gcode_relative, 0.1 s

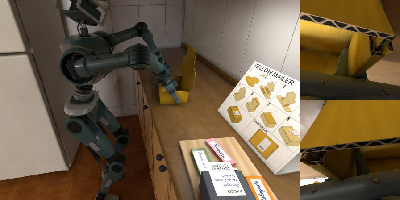R 521 -111 22, 48 -10 -87, -1 99 -12, 21. L 524 120 28, 50 0 -86, -1 100 0, 9. Base. Camera 368 -1049 552, 0 87 -49, 100 -1 -2

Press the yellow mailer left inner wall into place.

T1 G91 G1 X-0.1 Y0.1 Z3.8
T2 G91 G1 X0.0 Y0.0 Z0.0 A0.0 B0.0 C0.0 S4.0
